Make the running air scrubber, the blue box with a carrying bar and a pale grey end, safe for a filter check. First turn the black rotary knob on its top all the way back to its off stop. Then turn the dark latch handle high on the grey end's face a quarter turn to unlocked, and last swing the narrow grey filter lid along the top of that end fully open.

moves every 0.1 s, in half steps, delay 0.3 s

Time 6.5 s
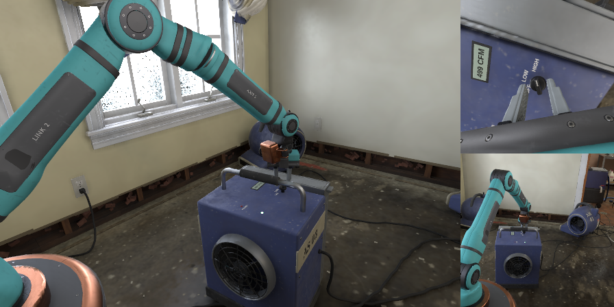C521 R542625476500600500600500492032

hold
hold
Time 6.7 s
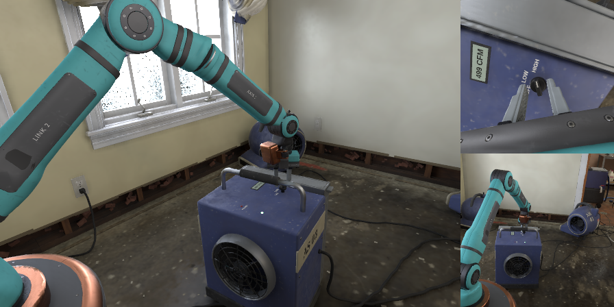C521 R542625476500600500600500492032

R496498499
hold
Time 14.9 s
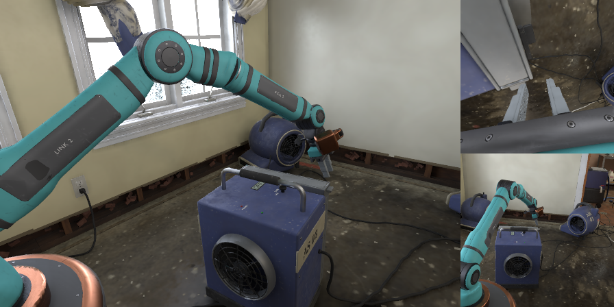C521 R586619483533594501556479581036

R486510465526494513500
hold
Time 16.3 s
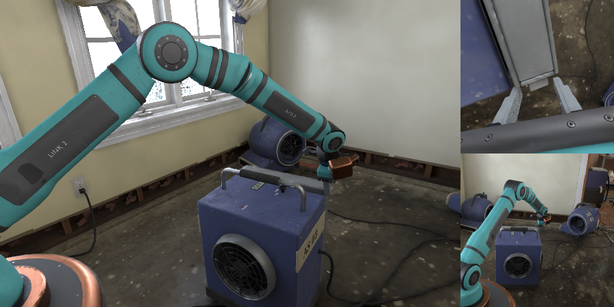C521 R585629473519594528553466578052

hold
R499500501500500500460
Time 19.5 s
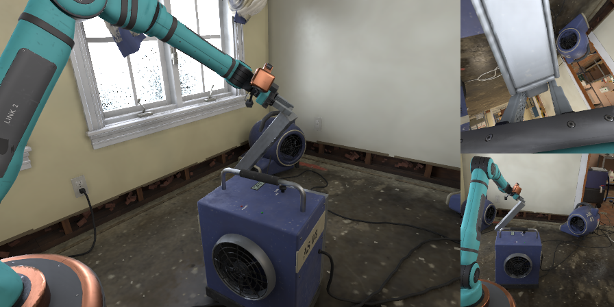C521 R552558499581556485532479593037

R379452579476498467500
R378462580476500467500
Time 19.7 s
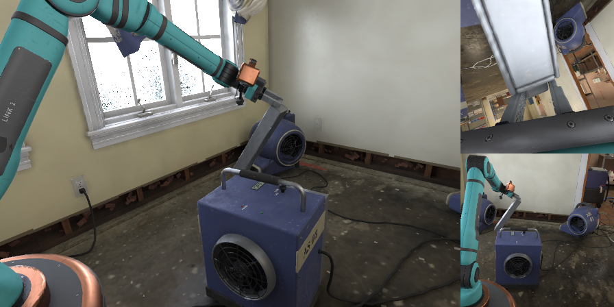C521 R543552505586547481530483594037

R376472582476500467500
R376480582476500467500
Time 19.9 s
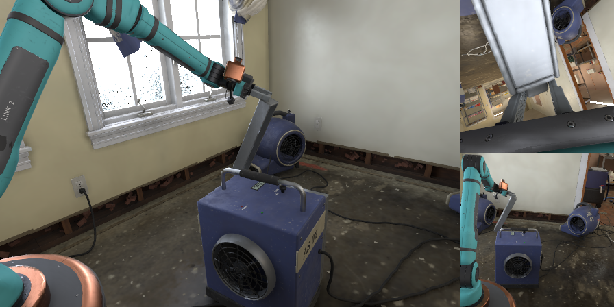C521 R534547511591536478528487595037

R376490582477500468500
R379498579477500468500
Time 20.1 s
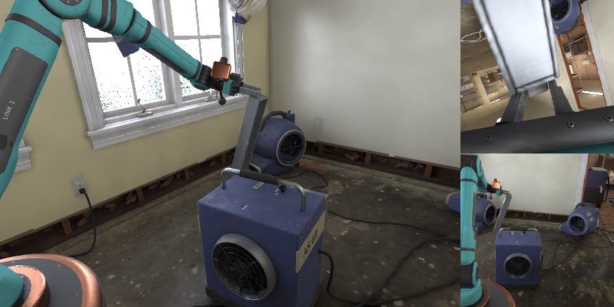C521 R524544518594525476527491596037

R384506576479500470500
R400510565480500474500
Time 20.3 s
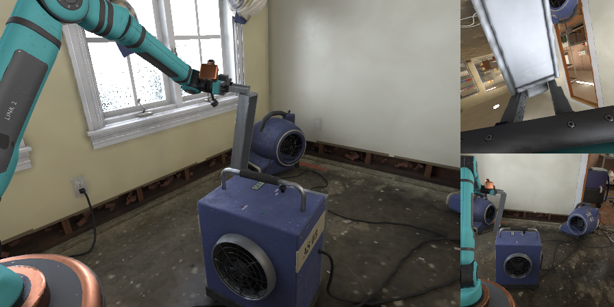C521 R514542524596513475526495596037

R418512555484500480500
R438512538489500485500
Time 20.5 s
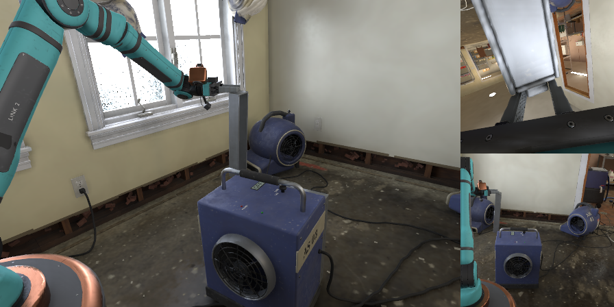C521 R504541531597502474526499597037

R456510527492500490500
R472506515
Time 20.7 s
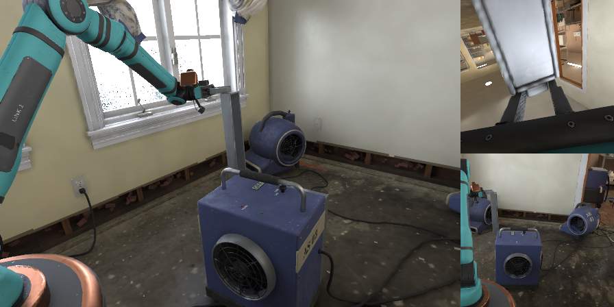C521 R496542537596492474526503597037

R486502506499500499500
hold
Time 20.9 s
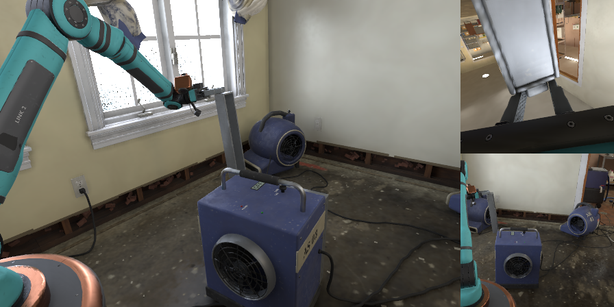C521 R490543541596485475526505596037

R494500500
hold
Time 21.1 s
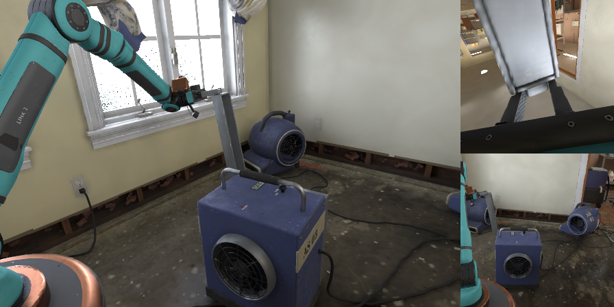C521 R487544543595483475526506596037

hold
R494500500500500500523
hold
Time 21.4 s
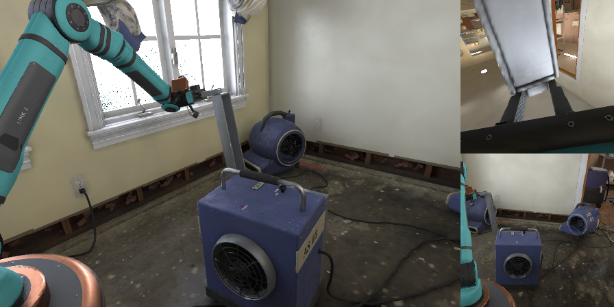C521 R487544543595483475526506596037

hold
hold
R486492501500500500505
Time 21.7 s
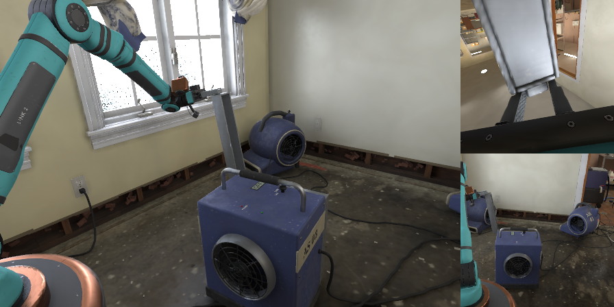C521 R487544543595483475526506596037

R461490507
R426482516500498500528
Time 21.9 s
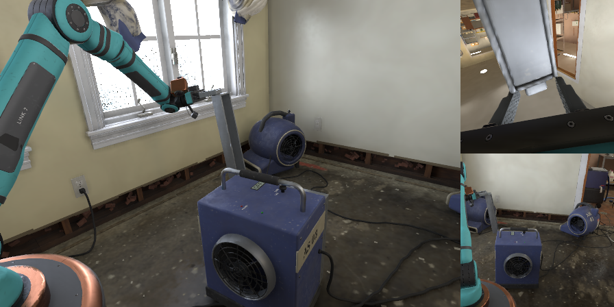C521 R486545544595483475526506596060

R398470523
R391460525500500500524
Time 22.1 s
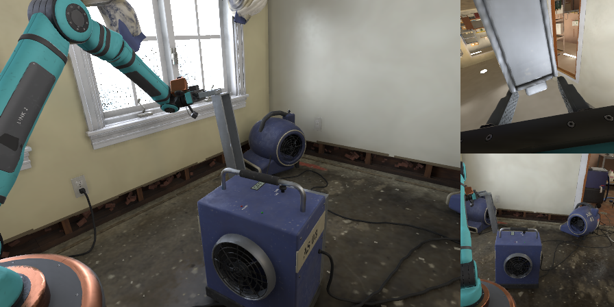C521 R486544544595483475526506596065

R399454524
R427460517
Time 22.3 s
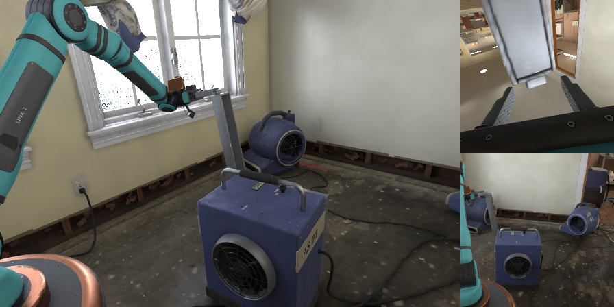C521 R481544545595482475526506596086

R458472508
R482486502
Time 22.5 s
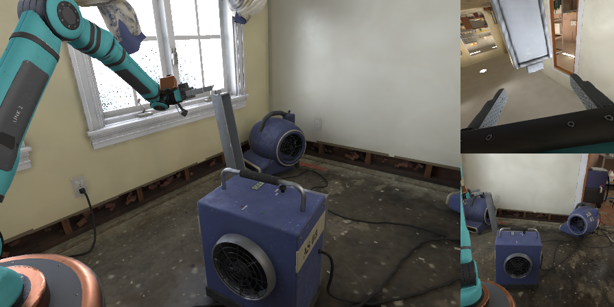C521 R472541547595482476526506596110

hold
hold
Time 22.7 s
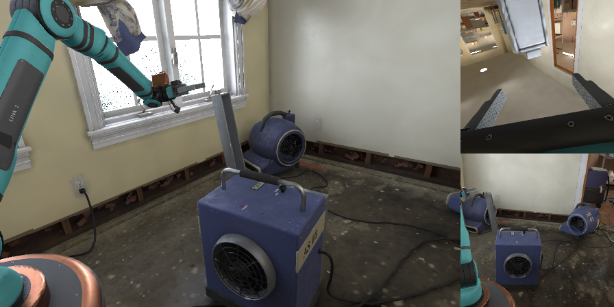C521 R465537549595482475526506596110

hold
hold
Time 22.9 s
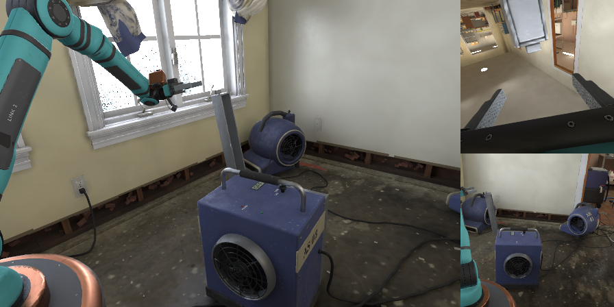C521 R463536549595483475526507596110

hold
R501496496
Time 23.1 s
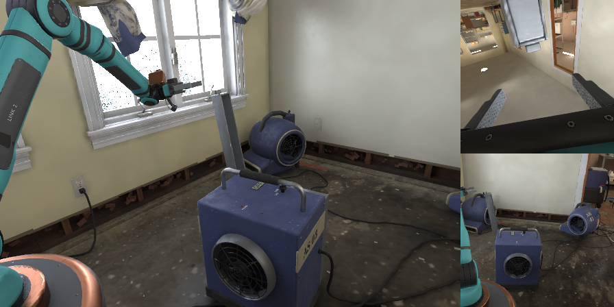C521 R462536550595482475526506596110

hold
hold
R501496496
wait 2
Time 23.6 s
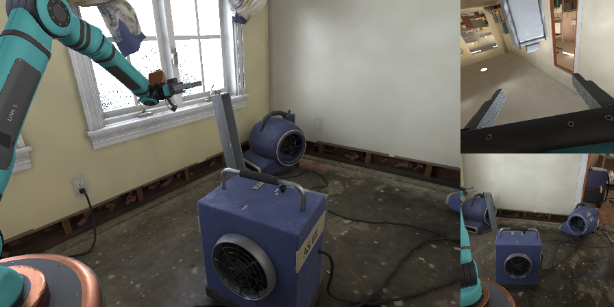C521 R463536549595482475526506596110

hold
hold
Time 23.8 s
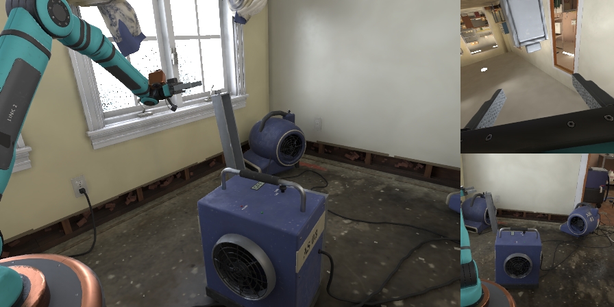C521 R463536549595482475526506596110

hold
hold
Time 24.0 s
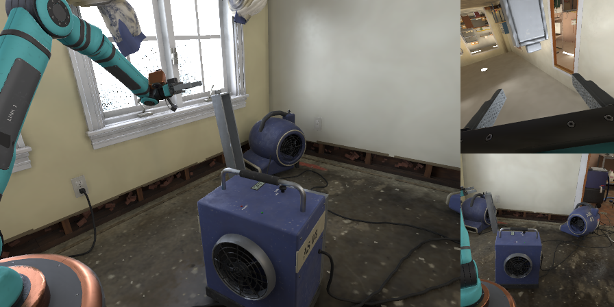C521 R463536549595482475526506596110

hold
hold
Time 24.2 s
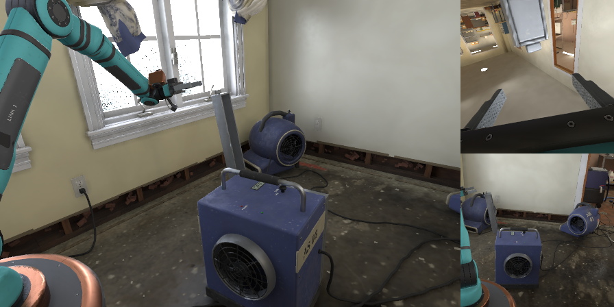C521 R463536549595482475526506596110

hold
hold
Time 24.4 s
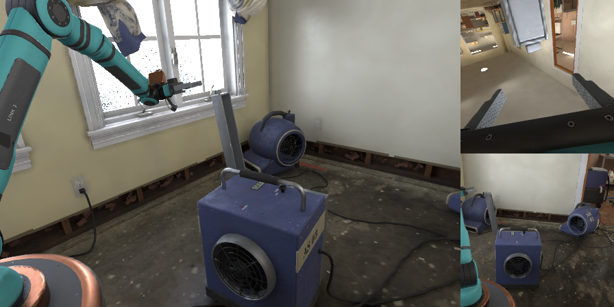C521 R463536549595482475526506596110

done
